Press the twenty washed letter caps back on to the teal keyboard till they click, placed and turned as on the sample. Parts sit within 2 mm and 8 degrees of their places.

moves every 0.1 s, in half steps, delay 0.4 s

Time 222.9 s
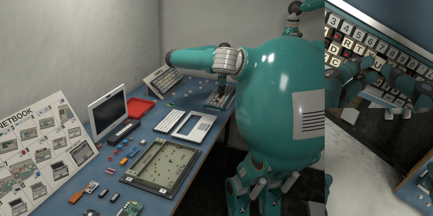C527 R666609614501600500403500476126t500425646i512574647m488574647e728529578 L584661620500600501500499600005t500511646i512486648m488493646e515605589

L501512506500510500500t500501500i500498500m500498500
Lt500502500i500497500m500497500
Lt500504500i500496500m500495500
L498500498496500499500t500509499i500492499m500491500
L493494493481500502500t500509499i500494499m500491500
L490490490469500504500i500497499
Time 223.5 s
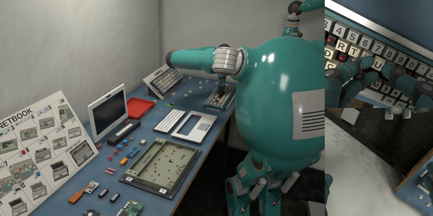C527 R666609614501600500403501476126t500425646i512574647m488574647e728529578 L584663621500600501507499600007t500512646i512485648m488492646e516606590

L493492493477500501500t500502500i500501500m500496501
Lt500499500
L500498500498500500500
Li500501500
hold
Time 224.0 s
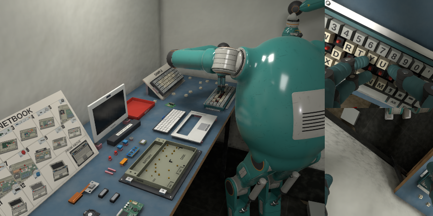C527 R666609614501600500403500476126t500425646i512574647m488574647e728529578 L583662619499599486507514599025t500522645i512478647m488482646e518605591

L500502498
L500502488
L500502480
L499504485
L499510496
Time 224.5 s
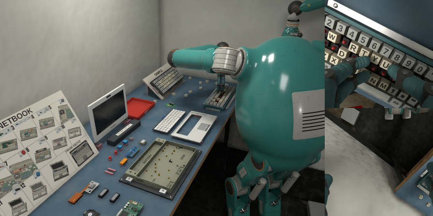C527 R666609614501600500403500476126t500425646i512574647m488574647e728529578 L583661619499599484507516598023t500521645i512480647m488481647e518605591

L500522502
L500534502
L498532498
Lt500507504
Lt500510505
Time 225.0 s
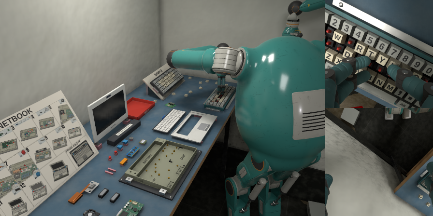C527 R666609614501600500403500476126t500425646i512574647m488574647e728528578 L583662616499599484507516598022t500520645i512480647m488481647e517606590

Lt500512506
L498522489t500513507
L497504493t500515507
L494486501496500501500t500515507
L480474529502502500500t500514505
L466466558506502499500
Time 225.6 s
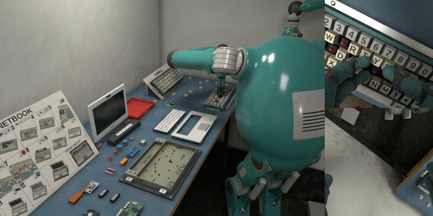C527 R666609614501600500403500476126t500425646i512574647m488574647e727528578 L583664618499599486507514599016t500514641i512480647m488481647e517607590

L456472577506502499500t500496498
L450488588508504500500t500492497
L448498594511504498500t500492497
L449506592511504498500
L453518578510504500500
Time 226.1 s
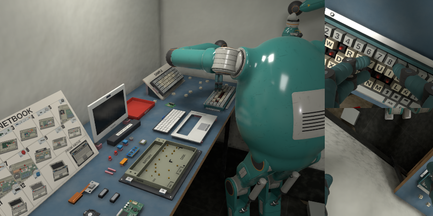C527 R666609614501600500403500476126t500425646i512574647m488574647e728529578 L578658626499599488508512599032t500530649i512480647m488481647e516602591

L463530562510504500500
L478538536508502500500
L491538514506502501500
L500524502
L500508500502500500500
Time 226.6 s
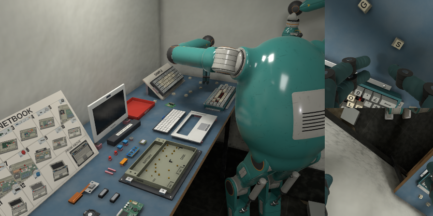C527 R666609614501600500403501476126t500425646i512574647m488574647e728529578 L565659648500600495512505599024t500521646i512480647m488481647e518601592

L502500500
hold
hold
hold
L499516504t500495500i500505500m500506500
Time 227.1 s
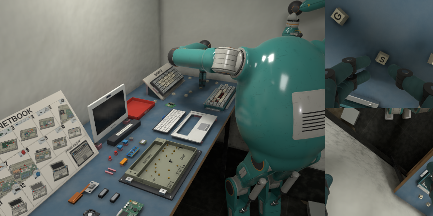C527 R666609614501600500403500476126t500425646i512574647m488574647e728529578 L562666653500600500513500599024t500521646i512480647m488481647e518604592

L500530508
L501528506t500495500i500505500m500506500
L499518504500502500500t500495500i500506500m500506500
Lt500495500i500505500m500506500
Lt500495500i500506500m500506500
Lt500499500i500501500m500506500
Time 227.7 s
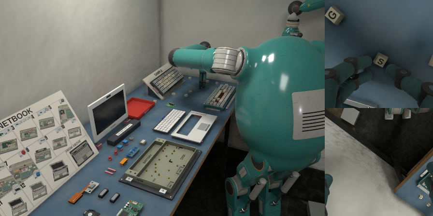C527 R666609614501600500403500476126t500425646i512574647m488574647e728529578 L563669654500600500513500599017t500518646i512483647m488484647e519605593

Lt500498499i500503499m500501499
Lt500497498i500504498m500501499
hold
L498502498
L500486498i500503499
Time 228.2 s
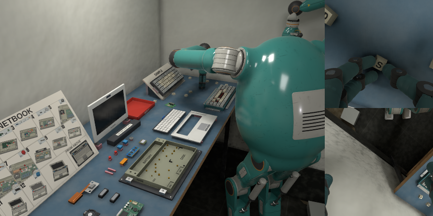C527 R666609614500600500403500476126t500425646i512574647m488574647e728528578 L563670655500600500514500599007t500514646i512487648m488492647e520606593

L501466494500498500500
L506450479500496500500
L513446458500496500500
L519458437500496500500
L523474419500494500500
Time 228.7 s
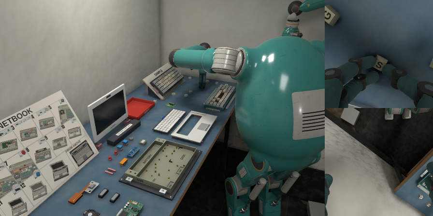C527 R666609614501600500403501476126t500425646i512574647m488574647e728529578 L563667654500600500513500599006t500513645i512488647m488493646e519604593

L527486409498494500500
L529492408498494500500
L527496408498494500500
L527498408498494500500
L527502408498494500500
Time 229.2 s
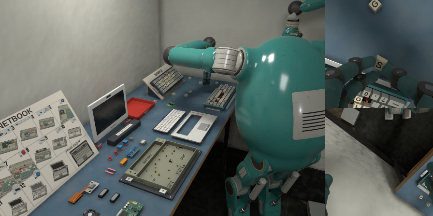C527 R666609614500600500403500476126t500425646i512574647m488574647e728529578 L568657636500600501509499600006t500513645i512488647m488493646e511601586

L527502409498494500500
L525506417498494500500
L523510429
L516518452498498500500
L507522475500498500500
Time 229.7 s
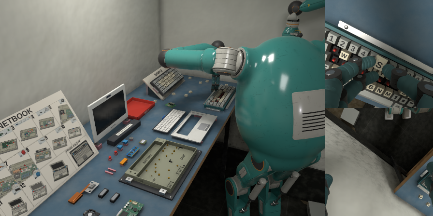C527 R666609614500600500403500476126t500425646i512574647m488574647e728529578 L575657612500600501503499600006t500513645i512488647m488493646e506602582

L502516490500498500500
hold
L500500500
hold
L500500500500502500500t500498500
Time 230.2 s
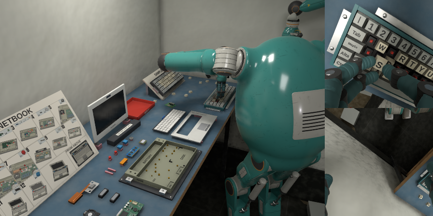C527 R666609614501600500403500476126t500425646i512574647m488574647e728529578 L579661598500600500500500600006t500513645i512488647m488493646e506606580

L500508500500510500500t500499500i500501500
L498516500500516500500t500501500i500499500m500499500
L498512500500512500500t500502500i500498500m500497500
L500504500t500504500i500497500m500496500
L502500500500502500500t500505500i500495500m500495500
L500498500496500499500t500505500i500494500m500490501e501490504
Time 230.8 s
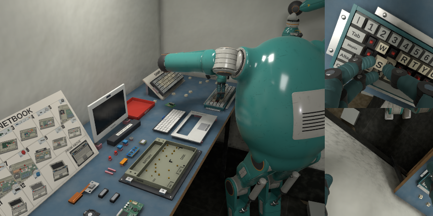C527 R666609614501600500403500476126t500425646i512574647m488574647e728529578 L579662598500600500505500600006t500513646i512487647m488493646e506607580

L493494496481500502500
L487490493469500504500i500498499m500494500
L493492496477500501500m500497500
L498496500492500500500
hold
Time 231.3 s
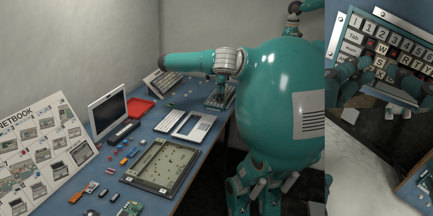C527 R666609614501600500403501476126t500425646i512574647m488574647e728529578 L578663598500600497509503600019t500519646i512482647m488485647e506607580

hold
L498502487
L499504477
L499506484
L501510494
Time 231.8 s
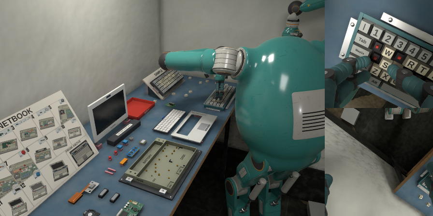C527 R666609614501600500403501476126t500425646i512574647m488574647e728529578 L577661597498599484509516598023t500520646i512481646m488481647e507605581

L500522500
L500534502
L500532498t500504502
hold
Lt500510505
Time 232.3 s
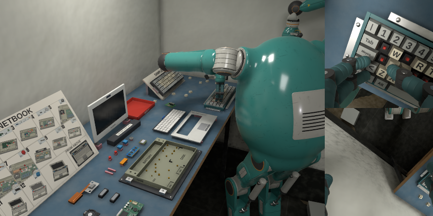C527 R666609614500600500403500476126t500425646i512574647m488574647e728529578 L577663595498599485508515599020t500518644i512481646m488481647e506606580

Lt500512506
Lt500514507
Lt500516507
L498512491t500518508
L495494493t500519508
L480480510498502500500t500519507
L458470534502504500500t500516504
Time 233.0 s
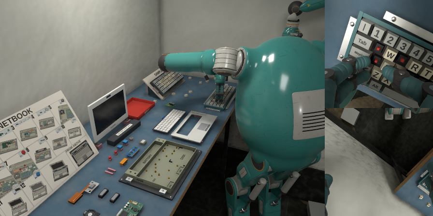C527 R666609614501600500403500476126t500425646i512574647m488574647e727529578 L577664596498599486508514599015t500513641i512481646m488480647e506607580

L439470549504504499500t500501500
L427480557507506497500t500491497
L422492562508506500500t500489497
L420498563508506500500t500492497
L420502563508508500500
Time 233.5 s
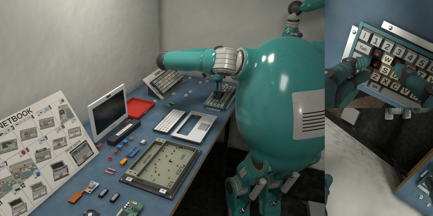C527 R666609614501600500403500476126t500425646i512574647m488574647e728529578 L572660598498599486510514598034t500532649i512481646m488480647e504603578

L420506563508508500500
L427514557508506500500
L439526547509506498500
L459534532508504500500
L481538514506504501500
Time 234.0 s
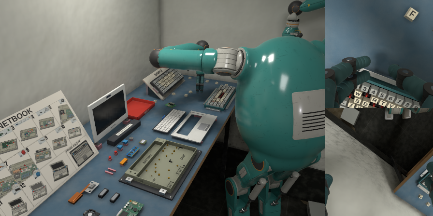C527 R666609614500600500403500476126t500425646i512574647m488574647e728529578 L551657615499600493516507598024t500521646i512481646m488480647e496597569

L495528503
L500512500
hold
hold
L501516504t500495500i500504500m500506500
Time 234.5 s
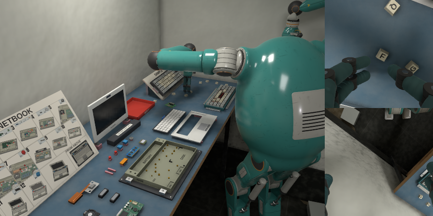C527 R666609614501600500403500476126t500425646i512574647m488574647e728529578 L537664626500600499521501598023t500521645i512481646m488480647e495599565

L500530508500502498500
L501528506t500495500i500504500m500506500
L499518504t500495500i500504500m500506500
Lt500495500i500504500m500506500
Lt500495500i500504500m500506500
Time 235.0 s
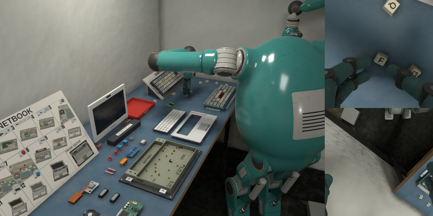C527 R666609614501600500403500476126t500425646i512574647m488574647e728529578 L537668627500600500522500598019t500518645i512482646m488483647e495600565

L500506500t500499500i500502500m500506499
Lt500501500i500499500m500507499
Lt500498499i500503499m500501499
Lm500500499
L500502498
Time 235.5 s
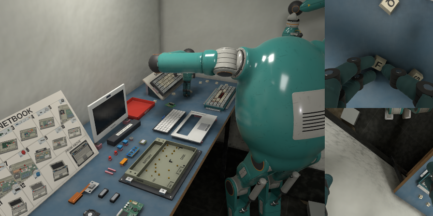C527 R666609614500600500403500476126t500425646i512574647m488574647e728529578 L537670628500600500522500597007t500512646i512486647m488491647e495603566

L500484498e500484502
L505464497500498500500
L520448492500494500500
L543446480498492500500
L565458472500490500500
L582474466500490500500
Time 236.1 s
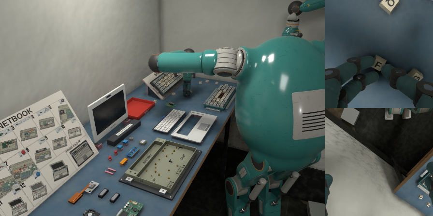C527 R666609614501600500403500476126t500425646i512574647m488574647e728529578 L538669628500600500522500597005t500512645i512486647m488493646e495601566

L592486461500490500500
L592492459500488500500
L592500458498488500500
L590502459498488500500
L585506464500488500500
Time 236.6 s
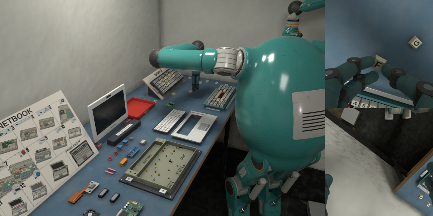C527 R666609614501600500403501476126t500425646i512574647m488574647e727528578 L554657621500600500514500599005t500512645i512486647m488493646e498598571

L571510470500490500500
L549518479500494500500
L525522489500496500500
L509516494
hold
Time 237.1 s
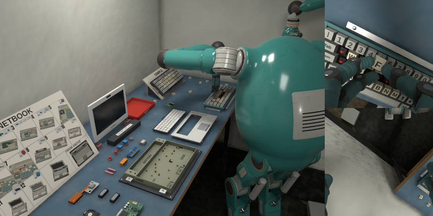C527 R666609614501600500403501476126t500425646i512574647m488574647e727528578 L578658609500600500503500600005t500512645i512486647m488493646e509605583

hold
hold
L500508498500508500500t500499500i500502499
L501516496500516500500t500501500i500501500
L501514496500512500500t500502500i500498500m500498500
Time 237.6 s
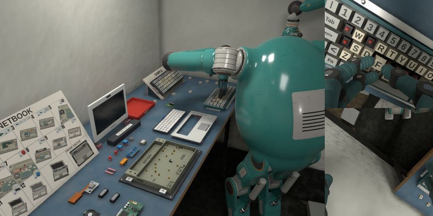C527 R666609614501600500403501476126t500425646i512574647m488574647e727528578 L583661607500600500500500600005t500512645i512486647m488493646e511607585

L500506500t500503500i500497500m500497500
L500500502500502500500t500504500i500495500m500495500
L500498500496502499500t500506500i500492500m500491500
L493492494481500502500t500505500m500491501
L489488492469498504500i500498500
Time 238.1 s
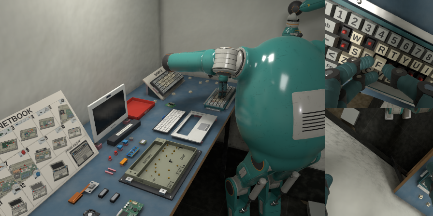C527 R666609614501600500403500476126t500425646i512574647m488574647e727528578 L583663606500600500508500600008t500514646i512485647m488492646e511608585

L493492494477500501500t500502500i500501500e506488509
L496498497492500500500i500502500m500498500
hold
Lm500499500
L500500498
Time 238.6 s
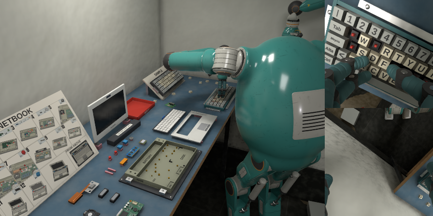C527 R666609614501600500403500476126t500425646i512574647m488574647e728528578 L582662605499599485508515599022t500520646i512479647m488482646e512607586

L498502487
L498504479
L499506485
L499510496
L500522500
L500534500
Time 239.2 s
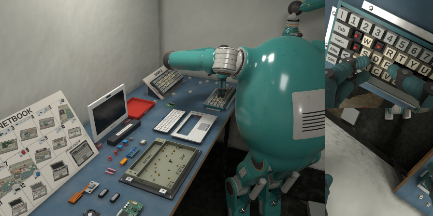C527 R666609614501600500403500476126t500425646i512574647m488574647e727528578 L581662603498599484508516598023t500521646i512480647m488481646e512607585

L499534496
Lt500506503
Lt500508505
Lt500510506
L498522489t500511506
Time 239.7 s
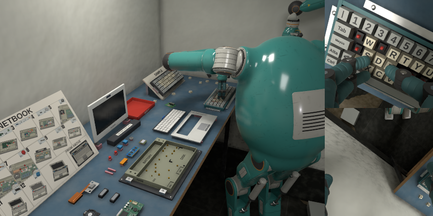C527 R666609614500600500403500476126t500425646i512574647m488574647e727528578 L581664604499599486508514599017t500515642i512480647m488481646e512608585

L498506491t500513507
L493490496494504501500t500514507
L474476519498508500500t500513505
L454468548504510499500
L439474561506512499500t500498499
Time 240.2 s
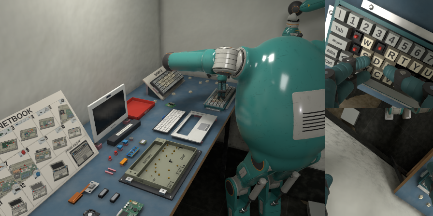C527 R666609614501600500403501476126t500425646i512574647m488574647e727528578 L581663603499599486508514599019t500517644i512480647m488481646e511607585

L431486568506516499500t500493497
L428494571507516497500t500493497
L428498573509516498500t500495498
L428504573509516498500
L428510571509516498500
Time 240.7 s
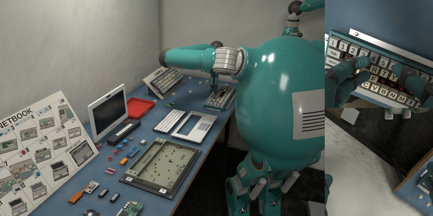C527 R666609614500600500403500476126t500425646i512574647m488574647e728528578 L570657613498599489517512598029t500527648i512480647m488481646e507602582

L439520561509516498500
L451530549508514500500
L470536529506510499500
L490534510504508499500
L498522502
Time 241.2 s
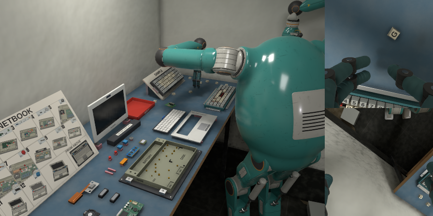C527 R666609614500600500403500476126t500425646i512574647m488574647e728528578 L549659635500600497533503594023t500521646i512480647m488481646e503600578

hold
hold
L499516504t500496500i500504500m500504500
L499530506t500495500i500505500
L501528504t500495500i500505500m500505500
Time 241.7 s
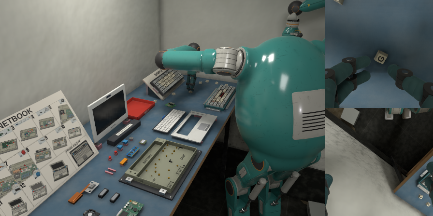C527 R666609614501600500403500476126t500425646i512574647m488574647e728528578 L545666639500600500539500592023t500521646i512480647m488481646e503602577

L500518502t500495500i500505500m500505500
L500510500t500495500i500505500m500505500
Lt500495500i500505500m500505500
Lt500499500i500501500m500505500
Lm500505500
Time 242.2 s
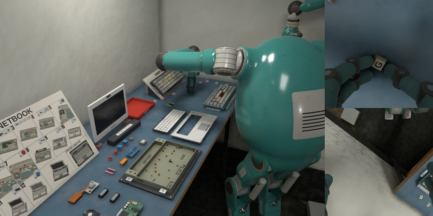C527 R666609614501600500403501476126t500425646i512574647m488574647e727528578 L545670640500600500539500592014t500516645i512485647m488485646e504605577

Lm500505500
Lt500498500i500502500m500500499
L499504496t500497499i500503499m500500499
L499488496498502500500
L503468495498508500500t500496499
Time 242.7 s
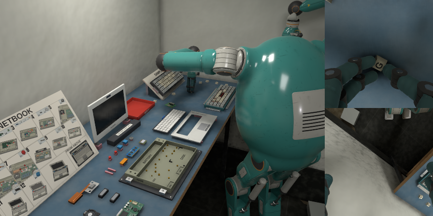C527 R666609614501600500403500476126t500425646i512574647m488574647e727528578 L545670640500600501539499592007t500514646i512487647m488492647e504605578

L517446487500524500500
L534444472500540500500
L555456458500550500500
L570474445498556500500
L576486440498560500500
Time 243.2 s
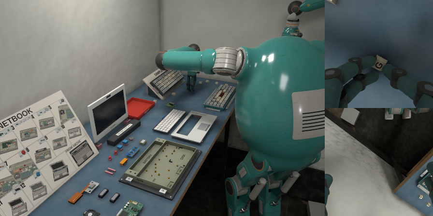C527 R666609614501600500403501476126t500425646i512574647m488574647e728528578 L547664639500600500547500588006t500513646i512487647m488493646e503602577

L578494438498562500500e512496519
L580500439498560500500
L577502440498560500500
L570504445500556500500
L559510453498548500500
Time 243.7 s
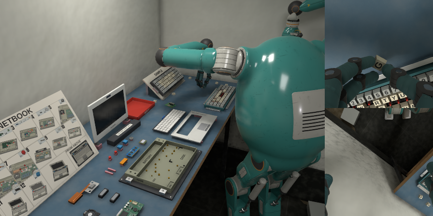C527 R666609614501600500403501476126t500425646i512574647m488574647e728529578 L565657624500600500585500552006t500513646i512487647m488493646e504599580

L541518470498536500500
L522522482500526498500
L510516492500514498500
hold
hold
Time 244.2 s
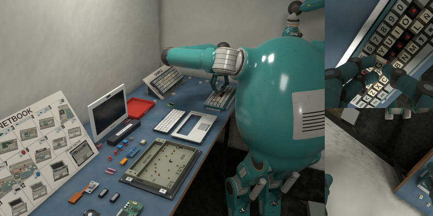C527 R666609614501600500403500476126t500425646i512574647m488574647e728529578 L582659610499600500600501506006t500513646i512487647m488493646e511602587

hold
L500508500500508500500t500499499i500502499
L500516500500516500500t500499500i500501500
L500514500500512500500t500502500i500498500m500498500
Lt500503500i500497500m500497500
Lt500505500i500496500m500495500
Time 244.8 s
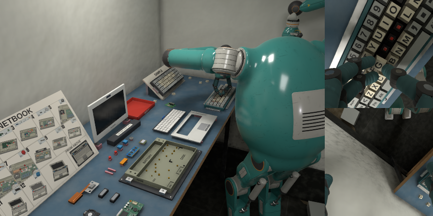C527 R666609614501600500403500476126t500425646i512574647m488574647e728529578 L584661609500600500600500500006t500513646i512487647m488493646e512603587

L500498502499500504500t500508500i500492500m500490501
L494492507500500518500t500508500i500492500
L492488511504500531500t500505500i500497500m500493501
L496492509503500525500t500501500
Lt500499500i500502500
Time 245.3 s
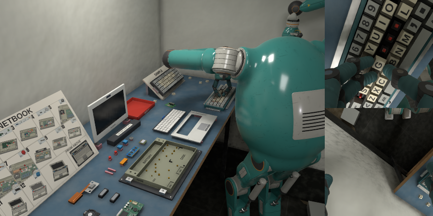C527 R666609614501600500403500476126t500425646i512574647m488574647e728529578 L584663609500600501600500492012t500516645i512484647m488489646e512604587

hold
hold
L488502500
L478504500
L482506500
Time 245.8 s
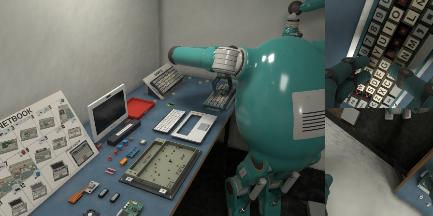C527 R666609614501600500403500476126t500425646i512574647m488574647e728529578 L582662611483599502598517492024t500521645i512480647m488481647e519602593

L496510501
L502522500
L502534498
L498532500t500504502
L492528500t500507504
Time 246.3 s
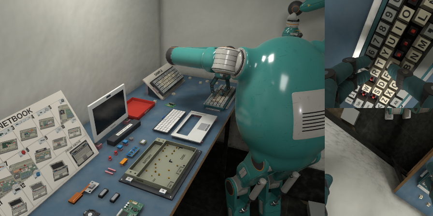C527 R666609614501600500403500476126t500425646i512574647m488574647e728529578 L579662611484599502598517492023t500521645i512480647m488481647e516602591

Lt500510506
Lt500512507
L487522502t500514507
L487506503t500516508
L487490514499498504500t500516507
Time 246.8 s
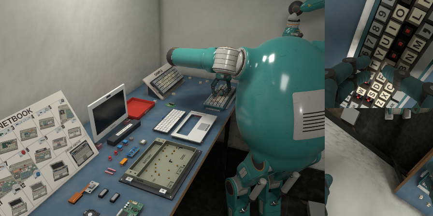C527 R666609613500600500403500476126t500425646i512574647m488574647e728529578 L581664611485599503599515492015t500513641i512480647m488481647e516603591

L486478540500496500500t500515506
L482472568499492496500t500511503
L478476587499490494500t500498499
L476486597501490494500t500492497
L473492601501490494500t500491497
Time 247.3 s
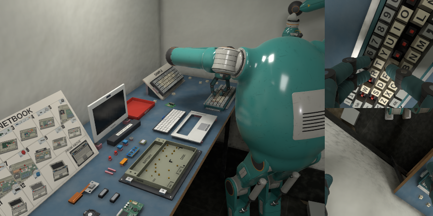C527 R666609614501600500403501476126t500425646i512574647m488574647e728529578 L579662612484599502598516492023t500521647i512480647m488481647e516602591

L473496605501490494500t500494498
L473500603501492494500
L473502601502492492500t500499499
L475504603502490492500
L475508601502490492500
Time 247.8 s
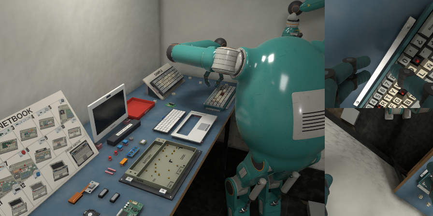C527 R666609614501600500403501476126t500425646i512574647m488574647e728529578 L573657635490599500599510501026t500524647i512480647m488481647e517598593

L478518589503492495500
L481526574503492496500
L488534547503494496500
L496534520503496496500
L499522504
